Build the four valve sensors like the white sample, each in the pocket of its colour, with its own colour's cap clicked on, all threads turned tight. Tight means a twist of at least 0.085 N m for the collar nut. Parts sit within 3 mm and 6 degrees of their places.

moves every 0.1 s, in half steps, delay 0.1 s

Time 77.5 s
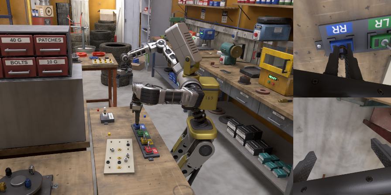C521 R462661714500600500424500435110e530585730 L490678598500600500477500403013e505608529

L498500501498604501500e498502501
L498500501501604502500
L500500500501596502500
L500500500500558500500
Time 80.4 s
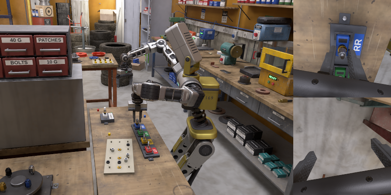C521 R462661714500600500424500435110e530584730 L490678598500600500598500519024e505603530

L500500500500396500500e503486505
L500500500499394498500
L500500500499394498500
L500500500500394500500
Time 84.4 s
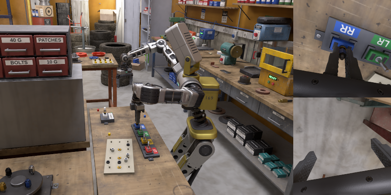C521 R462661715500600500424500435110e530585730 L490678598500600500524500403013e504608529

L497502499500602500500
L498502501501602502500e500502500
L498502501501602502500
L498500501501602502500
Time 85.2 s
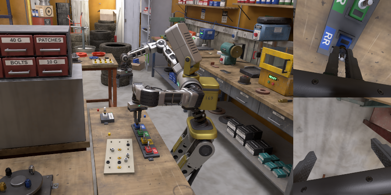C521 R462661714500600500424500435110e530585730 L490678598500600500408500462013e504610528

hold
L500500500500500500511
hold
hold
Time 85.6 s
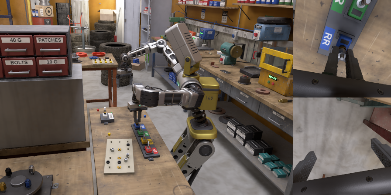C521 R462661714500600500424500435110e530585730 L490678598500600500407500463025e504611528

hold
L500500500500476500500
L500500500500434500500e501490502
L500500500500404500500
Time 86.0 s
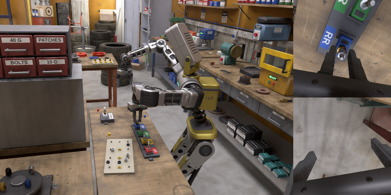C521 R462661714500600500424500435110e530585730 L490678598500600500414500450024e504610528

L500500500500396500500
L500500500500394500500
L500500500500394500500e501486506
L500500500500396500500
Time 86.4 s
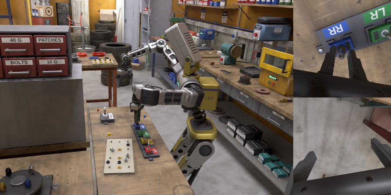C521 R462661714500600500424500435110e530585730 L490678598500600500475500403024e504609528

L500500500500396500500
L500502500499394498500
L500500500499394498500
L500500500500394500500e502488504
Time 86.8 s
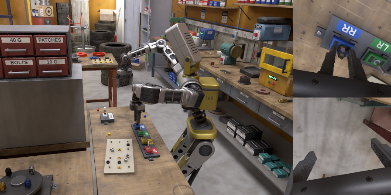C521 R462661714500600500424500435110e530585730 L490678598500600500553500415024e504607529

L500500500500394500500
L500500500500396500500
L500500500500396500500
L502500499500394500500e502486504
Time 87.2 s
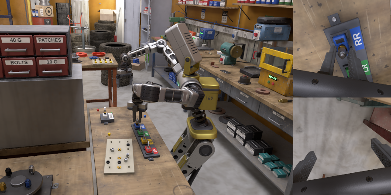C521 R462661714500600500424500435110e530585730 L490678598500600500598500479024e505605530

L502500499500394500500
L500500500500394500500
L500500500499394498500
L498500501499394498500e501486506
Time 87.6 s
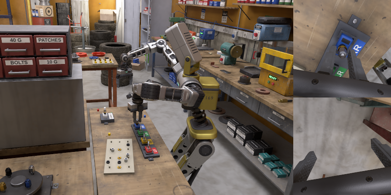C521 R462661714500600500424500435110e530585730 L490678598500600500583500556024e505603530

L498500501498394501500
L500500500498396501500
L503500501500396500500
L500500500500394500500e504486503
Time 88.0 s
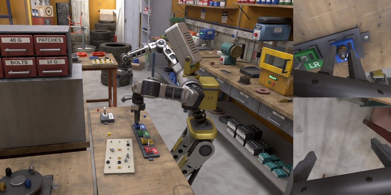C521 R462661714500600500424500435110e530585730 L490678598500600500517500598024e505601531

L500500500500394500500
L500500500500394500500
L500500500500394500500e503484507
L500498500500420500500
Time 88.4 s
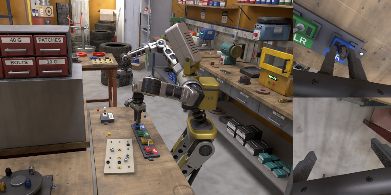C521 R462661714500600500424500435110e530585730 L490678598500600500441500580024e506598532

L500500500500462500500
hold
hold
L500500500499500498476
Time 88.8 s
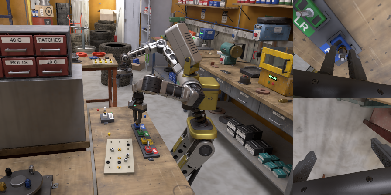C521 R462661714500600500424500435110e530585730 L490678598500600501421499561024e506596533

hold
L500500500500502500500
hold
L500500500500508500500
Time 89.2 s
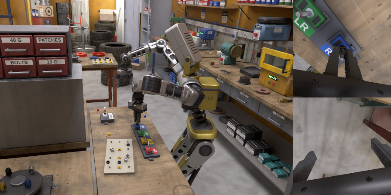C521 R462661714500600500424500435110e530585730 L490678598500600500421500562013e506596533

L500500500500524500500
L500500500500550500500
L500500500500578500500
L500500500500596500500e496512497
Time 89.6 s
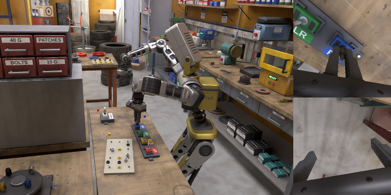C521 R462661714500600500424500435110e530585730 L490678598500600500442500581013e506597533

L500500500500602500500
L500500500502602499500
L500500500502602499500e500508496
L499500498501602502500
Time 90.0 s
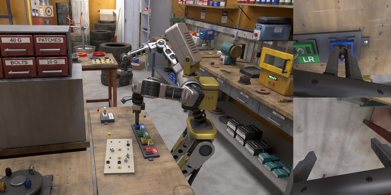C521 R462661714500600500424500435110e530585730 L490678598501600500515500599013e505601531

L502500499501602502500
L502502499500602500500
L499502498500604500500e498504501
L499500498500604500500
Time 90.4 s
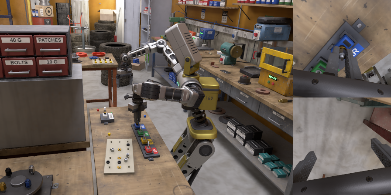C521 R462661714500600500424500435110e530585730 L490678598500600500574500567013e505603530

L501500497500602500500
L501500497500602500500
L499500498498602501500
L499502498498602501500e498504501
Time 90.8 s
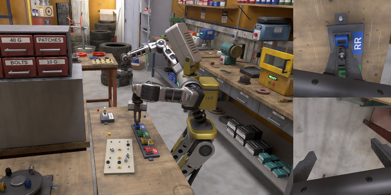C521 R462661715500600500424500435110e530585730 L490678598500600501600500495013e505605530

L499500498498602501500
L499500498500602500500
L499500498500602500500
L499500498498604501500e498504501
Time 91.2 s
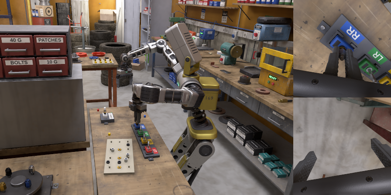C521 R462661714500600500424500435110e530585730 L490678598500600500560500420013e505607529

L499500498498604501500
L497500499500602500500
L497500499500602500500e499504498
L498500501501602502500
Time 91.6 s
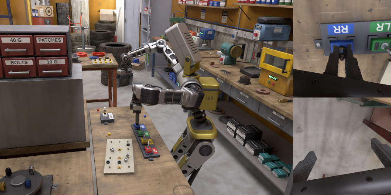C521 R462661715500600500424500435110e530585730 L490678598500600500495500400013e504609529

L498500501501602502500
L498500501501602502500
L500500500501602502500e501498502
L500500500501580502500
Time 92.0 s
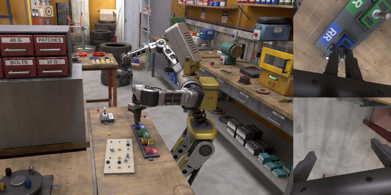C521 R462661714500600500424500435110e530585730 L490678598500600501420500440013e504610528

L500500500500538500500
hold
hold
L498500501498500501511
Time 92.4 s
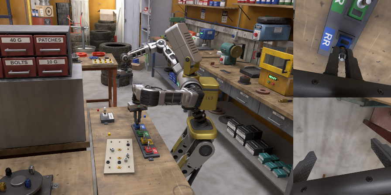C521 R462661714500600500424500435110e530585730 L490678598500600501407500463013e504610528

hold
hold
hold
L502500499500492500500
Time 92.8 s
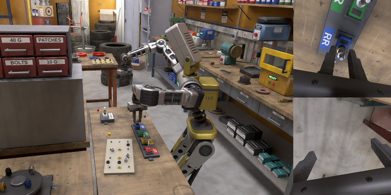C521 R462661714500600500424500435110e530585730 L490678598500600500407500463024e504610529

L500500500500456500500
L500500500500416500500
L500500500500398500500
L500500500500396500500e502490499
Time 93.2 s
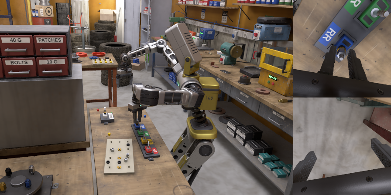C521 R462661714500600500424500435110e530585730 L490678598500600500424500434024e504610529

L500500500500394500500
L500500500500394500500
L500500500500394500500
L500500500500394500500e501490502
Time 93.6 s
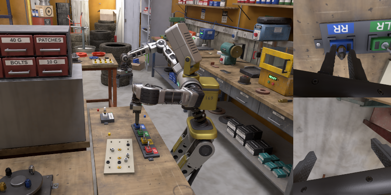C521 R462661714500600500424500435110e530585730 L490678598500600500505500400024e504608529

L500500500500396500500
L500500500500396500500
L502500499500394500500e502488504
L502500499500394500500
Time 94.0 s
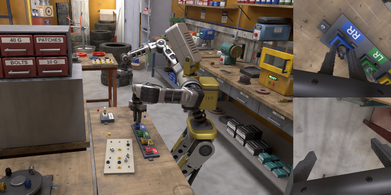C521 R462661714500600500424500435110e530585730 L490678598500600500575500434024e504607529

L500498500500394500500
L500500500500394500500
L500500500500394500500e502488504
L500500500500396500500
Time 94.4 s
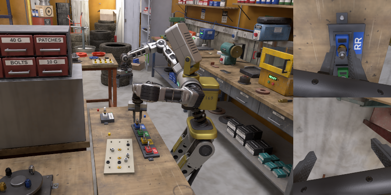C521 R462661714500600500424500435110e530585730 L490678598500600500600500509024e505605530

L500500500500396500500
L500500500500394500500e502488504
L500500500500394500500
L500500500500394500500
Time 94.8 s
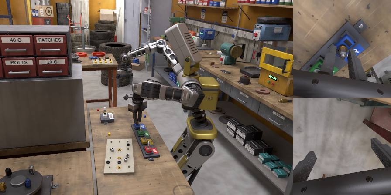C521 R462661714500600500424500435110e530585730 L490678598500600500563500578024e505602531

L500500500500394500500
L500500500500396500500e503484505
L500500500499396498500
L500500500499394498500
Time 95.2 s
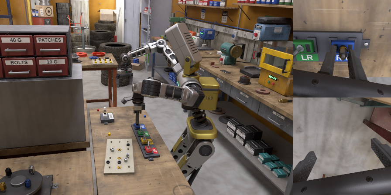C521 R462661714500600500424500435110e530585730 L490678598500600500497500600024e506600531

L500500500500394500500
L500500500500402500500e503484507
L500500500500440500500
L500500500500478500500
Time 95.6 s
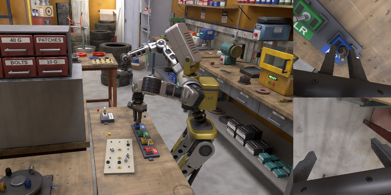C521 R462661714500600500424500435110e530585730 L490678598500600500424500565024e506597532

hold
L500500500500502500476
hold
hold
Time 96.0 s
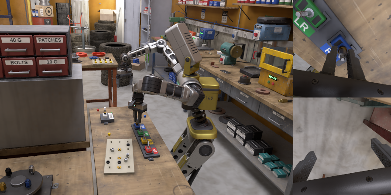C521 R462661714500600500424500435110e530585730 L490678598500600501421500562013e506596533

hold
L500500500500502500500
L500500500500516500500
L500500500500536500500
L500502500500566500500
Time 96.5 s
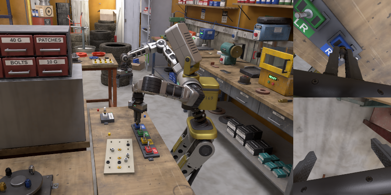C521 R462661714500600500424500435110e530585730 L490678598500600500425500566013e506597533

L500502500500594500500
L500500500500606500500e496512497
L500500500500608500500
L500500500501608502500
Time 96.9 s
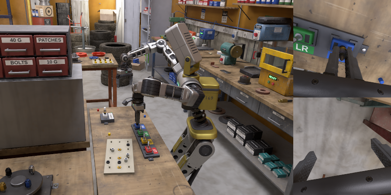C521 R462661714500600500424500435110e530585730 L490678598501600500479500598013e505599532

L499500498500610500500e499510494
L499502498500610500500
L502502499500608500500
L502500499500608500500e499508498
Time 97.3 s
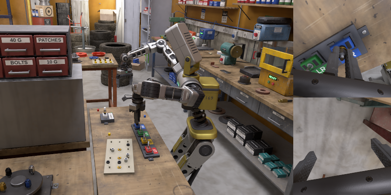C521 R462661715500600500424500435110e530585730 L490678598500600500559500581013e505602531

L502500499500610500500
L501502497500610500500
L499502498500608500500e499506498
L499500498500608500500
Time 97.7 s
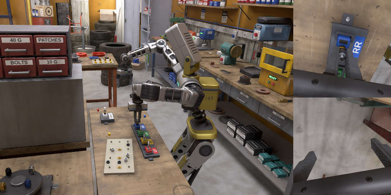C521 R462661715500600500424500435110e530585730 L490678598500600500598500521013e505605530

L499500498500608500500
L499502498500608500500
L499502498498610501500e498504501
L499500498498610501500
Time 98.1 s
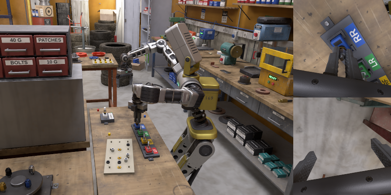C521 R462661714500600500424500435110e530585730 L490678598500600501582500443013e505607529

L499500498498608501500
L497500499500608500500e499506498
L497500499500610500500
L497500499501610502500
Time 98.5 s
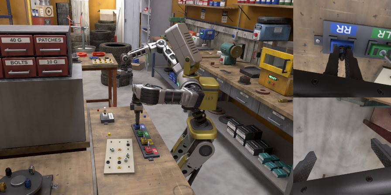C521 R462661714500600500424500435110e530585730 L490678598500600500503500400013e504608529

L497500499501602502500e500502500
L497500499499564503500
hold
L499500498498506501500
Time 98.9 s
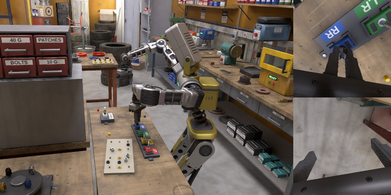C521 R462661714500600500424500435110e530585730 L490678598500600501440501420014e504609528

hold
hold
L499500498498500501515
hold
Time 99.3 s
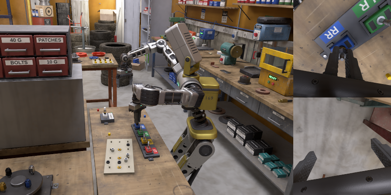C521 R462661715500600500424500435110e530585730 L490678598500600501438500422014e504609528

hold
hold
L501496502
L500472500
L500448500
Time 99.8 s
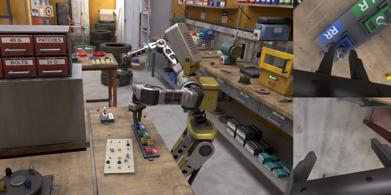C521 R462661714500600500424500435110e530585730 L490678598499600500438499422029e504609529

L497442495502498499500
L497450484502494499495
L492470460500484500500
L487492435500476500500
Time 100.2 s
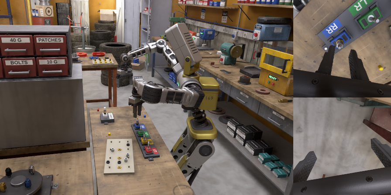C521 R462661714500600500424500435110e530585730 L489667596500600501440500420027e507604526

L482510420500468500500e546510443
L481520414499466498500
L482522411499466498500
L481522409498466501500
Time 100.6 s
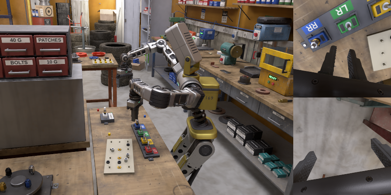C521 R462661714500600500424500435110e530585730 L486667580500600501459501409024e517607514

L482522411498464501500
L483524413498464501500
L482524416500468500500
L483526422500470500500
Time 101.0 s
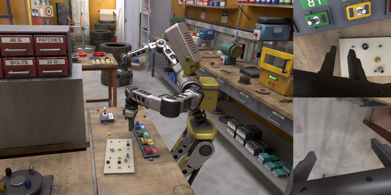C521 R462661714500600500424500435110e530585730 L482673560500600500485500401024e528613505

L489528443498478501500e526508485
L493528468498488501500
L496516487500494500500
hold
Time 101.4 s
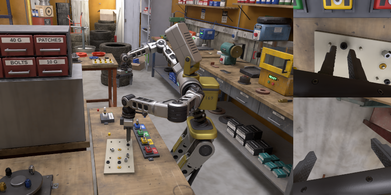C521 R462661714500600500424500435110e530585730 L479679547499600500502500400024e534615501

L500500500
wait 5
L501500502
hold
hold
hold
L499510498
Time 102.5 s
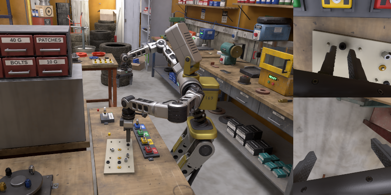C521 R462661714500600500424500435110e530585730 L479679547500600500503500400024e534616501

L499518498
L499520498
L499520498
L499518498
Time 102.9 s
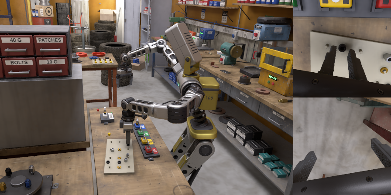C521 R462661714500600500424500435110e530585730 L479682546500600500503500400024e534617501

L500516500
L501514502
L500514500
hold
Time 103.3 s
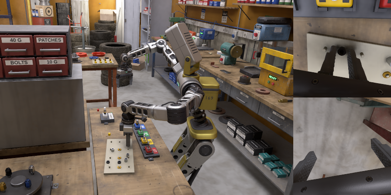C521 R462661714500600500424500435110e530585730 L479686546500600500503500400024e534618501

L500502500
L500500500500500500476
hold
hold
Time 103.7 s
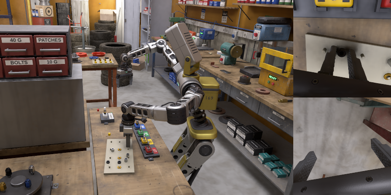C521 R462661714500600500424500435110e530585730 L479687546500600500503500400024e534618501

hold
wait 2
L502474504
L506448513
L520438537
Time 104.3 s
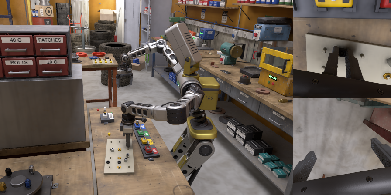C521 R462661714500600500424500435110e530585730 L479685546500600500503500400015e534617501

L534440561
L541446578e478468515
L544454583
L543462581
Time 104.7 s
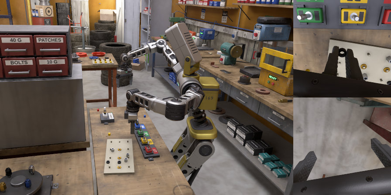C521 R462661714500600500424500435110e530585730 L486672559499600500503500400015e531612503

L540468574
L528486555
L519502535
L510506515
